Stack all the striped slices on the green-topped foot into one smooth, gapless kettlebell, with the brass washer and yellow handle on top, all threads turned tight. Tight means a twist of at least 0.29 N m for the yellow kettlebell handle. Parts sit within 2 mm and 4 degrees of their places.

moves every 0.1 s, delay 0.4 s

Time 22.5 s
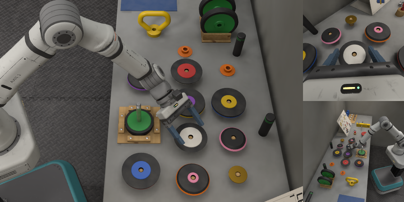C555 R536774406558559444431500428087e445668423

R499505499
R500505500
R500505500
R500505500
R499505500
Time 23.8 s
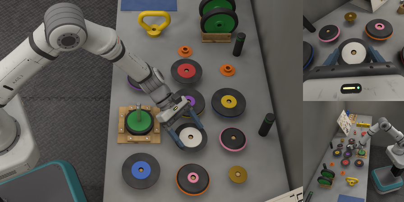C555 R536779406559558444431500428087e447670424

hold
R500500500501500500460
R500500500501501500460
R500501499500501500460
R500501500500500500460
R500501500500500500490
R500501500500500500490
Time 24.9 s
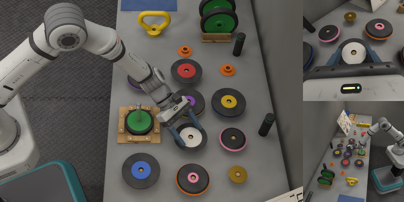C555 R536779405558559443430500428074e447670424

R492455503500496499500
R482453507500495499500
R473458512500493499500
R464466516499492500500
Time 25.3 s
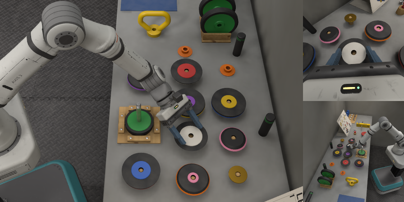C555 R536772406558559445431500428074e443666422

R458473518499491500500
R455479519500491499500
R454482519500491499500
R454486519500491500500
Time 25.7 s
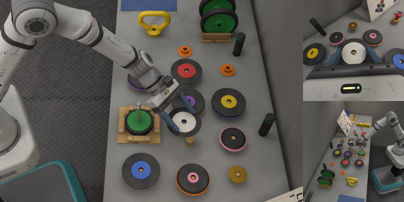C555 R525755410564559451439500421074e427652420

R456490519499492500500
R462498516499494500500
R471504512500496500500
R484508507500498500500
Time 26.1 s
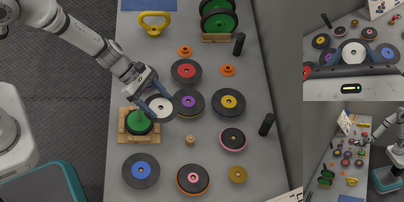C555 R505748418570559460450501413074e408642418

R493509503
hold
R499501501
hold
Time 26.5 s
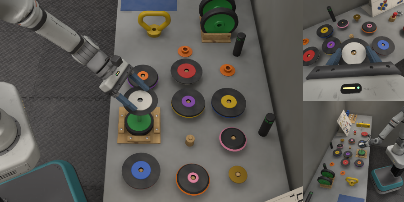C555 R493749423573559465456500410074e401639418

R499498500
hold
hold
hold
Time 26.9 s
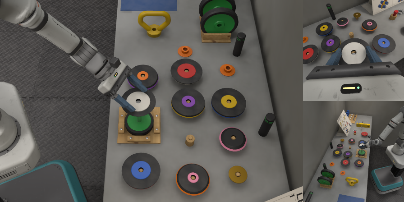C555 R492751423573559464456500410074e402640419

R499498500
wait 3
R500500500500499499500
R500503500
R499505500
R499505500
R499507500
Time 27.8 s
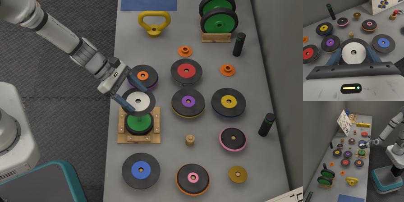C555 R492750423573559465456500410074e402640419

R499510500
R499514500
R499516500
R499519500
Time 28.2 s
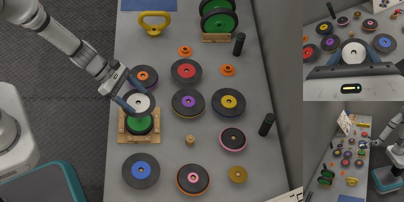C555 R492753423573558465457501410074e405641420

R499523499
R499526499
R499527499
R499523499
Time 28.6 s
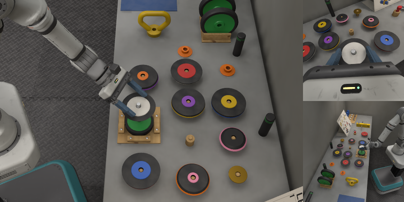C555 R493760423573558465457501410074e412644424

R499518499
R499512499
R499508499
R499505499
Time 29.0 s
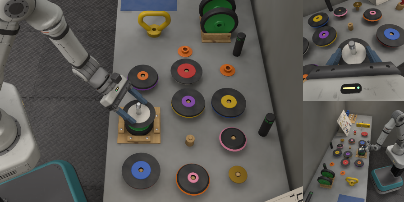C555 R493772423574558466457501410074e422651429

R499502499
R499501499
R499501499
hold
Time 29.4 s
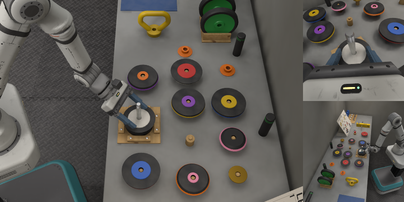C555 R493777423574558466457501410074e426654431

hold
R499500499500500501510
R499499499500500501506
hold
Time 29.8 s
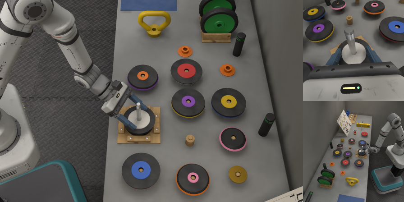C555 R493778423574558465457500410074e427655432

R500498500
R500494500
R500486500
R500472501501499500500
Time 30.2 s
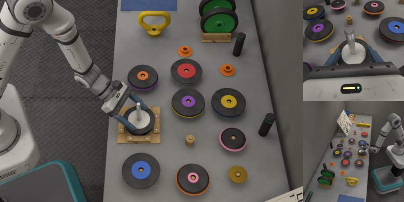C555 R493778423573558465457500410080e427654431

R501459502
R503452505500498499500
R508453510500497499500
R514462517500497500500
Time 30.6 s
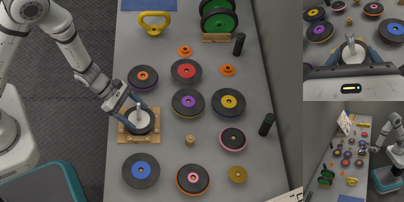C555 R493774423573559465457500410080e421650428

R519474523500497500500
R525490530500497499500
R530503534499496499500
R531513537499496500500
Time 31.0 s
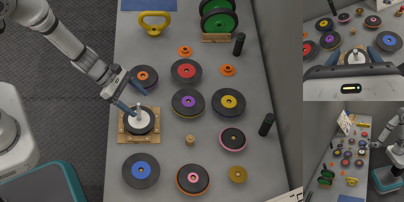C555 R495754426575558468460501408080e406641421

R531519538500496500500
R531521538500496499500
R531521538500496499500
R531520538500496499500
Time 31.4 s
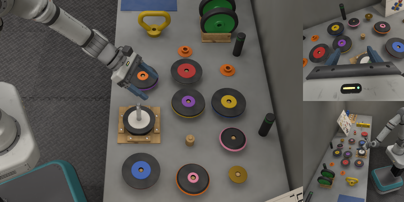C555 R506752440576558471465500406080e413646428

R531521537501496500500
R531521537501496500500
R529521536500496499500
R525520531500497499500
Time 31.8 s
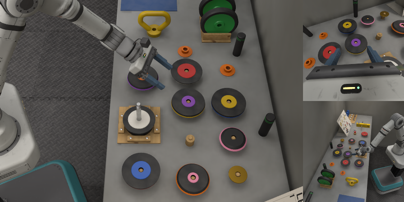C555 R518760456578558475470500405080e425656439

R520518524
R512514514
R504510506
R500505501500499500500
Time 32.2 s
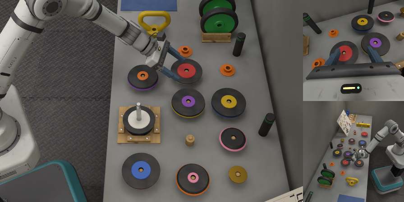C555 R531770472579557479475500403080e434669448

hold
hold
hold
R501501499
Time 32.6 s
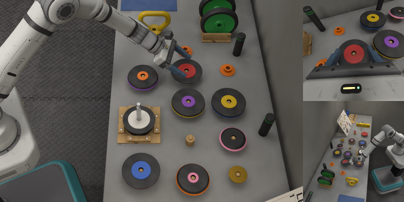C555 R535775478579557480475500403080e437674451

R502503499
R503504499
R502504500
R501505500
R500505500
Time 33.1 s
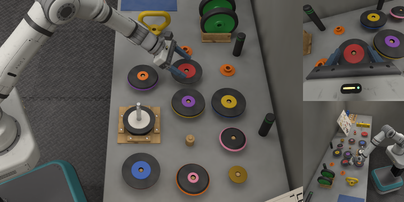C555 R535776477580557480476500403080e438674451

R500505500
R500504500
R500500500
hold
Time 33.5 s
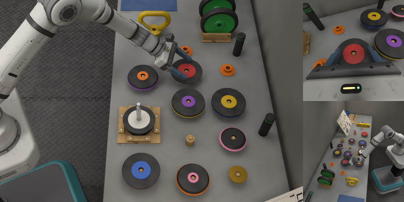C555 R536778477580557480476500403080e439676452

hold
hold
hold
hold
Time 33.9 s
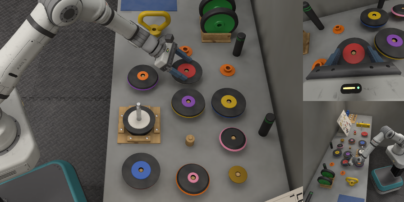C555 R536779477580557480476500403080e439676452

R500500500501500500460
R500500500501500500460
R500501500500500500460
R500501500500500500460
R500501500500500500490
R500501500500500500490
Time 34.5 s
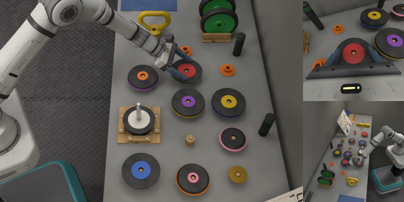C555 R536778477580557480476501403073e439676452

R500498500500500500490
R500492500
R499482499
R498470497500501499500
R492464491
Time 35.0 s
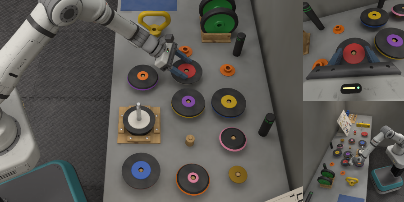C555 R536778477580557480476501403067e439676452

R483466481500502499500
R475470472500503499500
R470475466500504499500
R469478463500504500500
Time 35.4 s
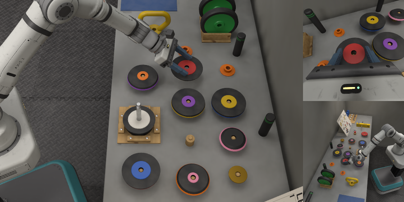C555 R535769476579558480475500403067e435669448

R468481462500505500500
R467482461500505499500
R467483461499505499500
R467483461499505500500
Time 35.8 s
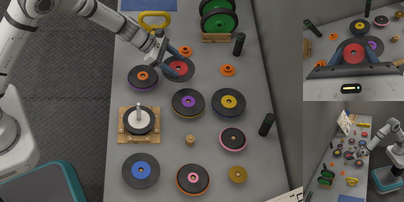C555 R524759462578558476471501404067e425657440

R467483462500505500500
R467484462500505499500
R468486462500504499500
R470491465500504500500
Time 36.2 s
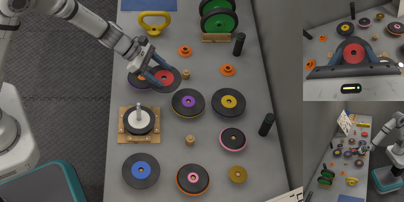C555 R510752445576558471464500407067e415647430

R475499471
R482505479499502499500
R490508488
R496507496500501500500
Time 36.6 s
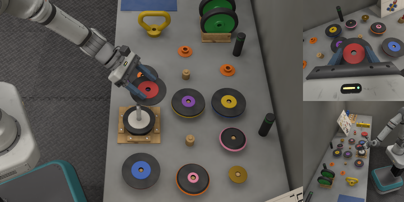C555 R497747429574558467459501409067e403640420

R498503499
R499499500
hold
hold
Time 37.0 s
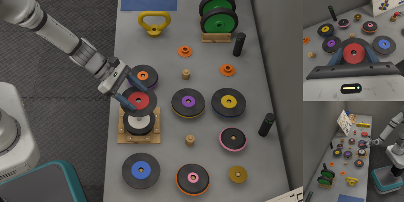C555 R493751423574558465457501410067e402640419

R500498500499500499500
hold
R499499501
R499501501
R499504500499500499500
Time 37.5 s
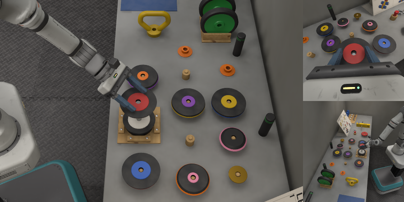C555 R493751423574558465457501410067e403640419

R499506500
R499507500
R499508500500500500500
R499511499
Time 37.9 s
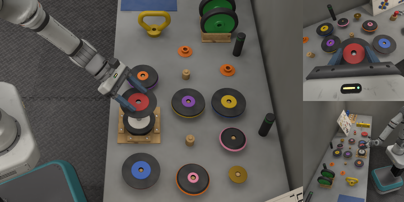C555 R493752423574557465457500410067e404641420

R499515500
R499519500
R499522499
R499524499
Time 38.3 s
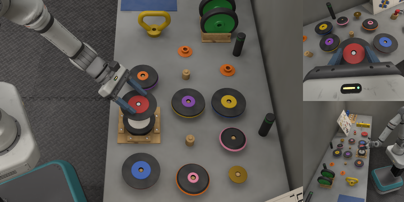C555 R493756423574557465457500410067e408642422

R499524499
R499520499
R499513499
R498507499
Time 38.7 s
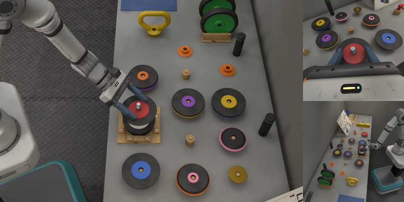C555 R493765423574557465457500410067e417647427

R499504499
R499503499
R499502499
R499501499
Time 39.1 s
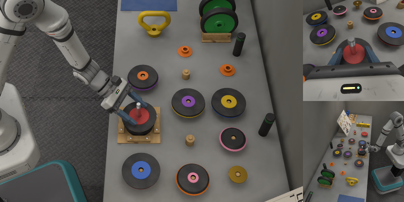C555 R493774423574557465457500410067e423652430

hold
hold
R499500499500501501510
R499499499500501501506
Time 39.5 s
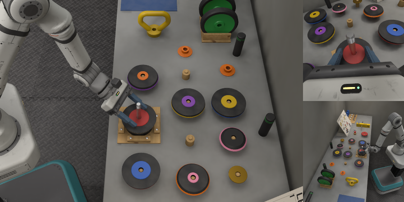C555 R493775423575557465457501410067e425653431

hold
R500497499499500500500
R500493499
R499485499
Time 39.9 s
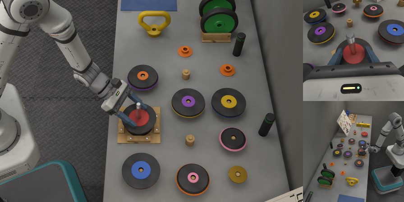C555 R493775423574557465457500410067e425653431

R499472498500502500500
R500460496500504500500
R500455490501505501500
R500459483501506501500
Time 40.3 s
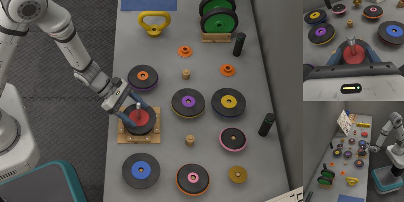C555 R493772423574557464457500410073e422651429

R501472474500506500500
R502487466500506501500
R502503459501507501500
R501514454501508501500
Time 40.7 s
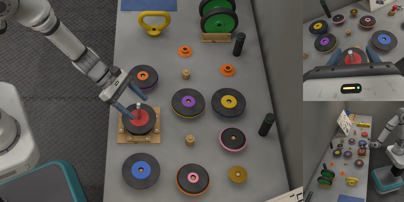C555 R493755419571558460450500413073e407642421

R501522452500509501500
R501525453500509501500
R501527454501508501500
R500528457501507501500
